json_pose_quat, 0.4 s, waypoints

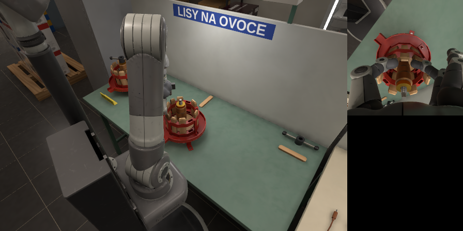R 329 339 205, 2 1 -100, 54 84 2, 28, tips 0 -28 158, 30 110 168, 0 23 159, -30 111 168. Base. Camera -43 -370 926, 36 61 -70, 82 -57 -7
{"arm": {"position": [0.329, 0.339, 0.205], "rotation": [0.009, 0.279, 0.960, 0.007], "gripper": 0.028, "thumb": [0.000, -0.028, 0.158], "index": [0.030, 0.110, 0.168], "middle": [0.000, 0.023, 0.159], "ring": [-0.030, 0.111, 0.168]}, "base": [0.000, 0.000, 0.000]}

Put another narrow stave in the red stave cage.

{"arm": {"position": [0.329, 0.340, 0.222], "gripper": 0.030, "thumb": [0.000, -0.027, 0.158], "index": [0.030, 0.124, 0.158], "middle": [0.000, 0.025, 0.160], "ring": [-0.030, 0.124, 0.158]}}
